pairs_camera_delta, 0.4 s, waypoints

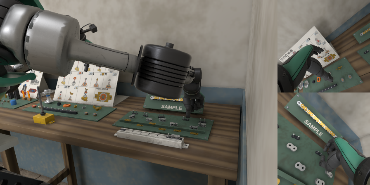R 207 98 873, 5 96 27, 33 -28 90, 6, tips 18 31 106, 18 62 108, 6 43 74, -10 41 65, -21 39 59. L -209 -120 995, 6 96 28, -43 27 -86, 96, tips 15 12 123, 21 -106 124, 4 -106 125, -13 -107 122, -28 -104 102. Base. Camera 370, -6 -96 -28

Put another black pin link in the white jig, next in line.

R: position x=-4 y=+4 z=+1 rotation rx=-0.1 ry=+0.9 rz=-0.1 grip=-1 thumb thumb_x=+0 thumb_y=+0 thumb_z=+0 index index_x=-1 index_y=-1 index_z=-1 middle middle_x=-1 middle_y=+0 middle_z=+0 ring ring_x=+0 ring_y=+0 ring_z=+1 little little_x=+0 little_y=+0 little_z=+0 | L: position x=+0 y=+0 z=+0 | base forward=+0 left=+0 turn_left=+0.0
